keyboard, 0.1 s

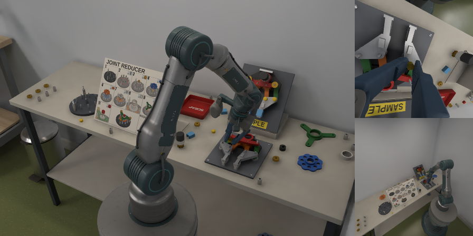R 160 981 1190, -24 96 14, -83 -28 48, 15. Base. Camera 1911, -3 59 81, 100 5 0

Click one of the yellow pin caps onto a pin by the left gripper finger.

> f2 x4
